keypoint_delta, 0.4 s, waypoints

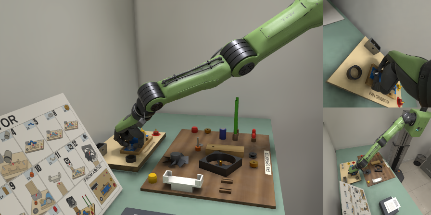R -112 390 925, 13 95 28, -91 0 41, 8, tips 17 30 107, 18 62 107, 6 44 68, -10 42 60. Base. Camera 428, -1 27 96, 100 3 0

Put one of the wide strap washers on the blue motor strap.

R499503500493499503508499497t500504498i500497499m500500500r500500500 B500500500
